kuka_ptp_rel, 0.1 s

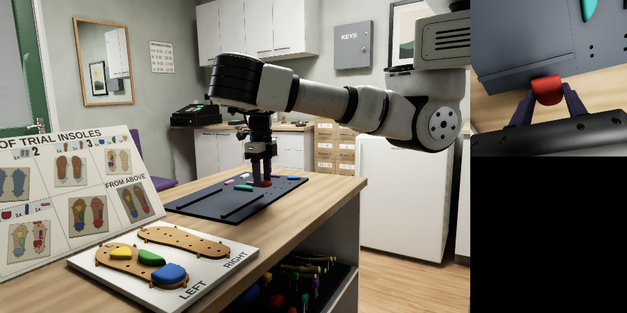R joints -51 105 92 120 78 81 -71, 654 -72 83, 0 0 -100, 5 -100 0, 47. Torso joints 604. Base. Camera 137 709 327, 61 -77 -18, -79 -61 -5

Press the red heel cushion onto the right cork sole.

PTP_REL {A1 -4.21, A2 -0.02, A3 -0.55, A4 1.69, A5 0.07, A6 -0.05, A7 2.70}
GRIP(35.6)
